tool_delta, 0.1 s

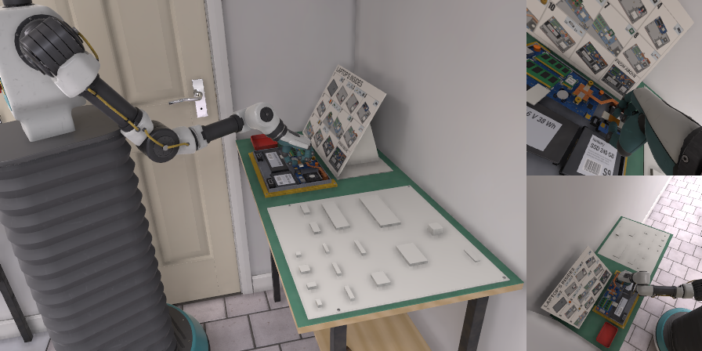R 76 596 1208, 7 100 1, 98 -7 18, 2, tips 18 34 106, 19 57 107, 6 43 68, -10 41 61, -21 40 55. Base. Camera 642, -3 46 89, 100 7 0

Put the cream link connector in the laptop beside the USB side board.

R520500516500500499498t500501499i501498499m500500501r500499501l500500500 B500500500
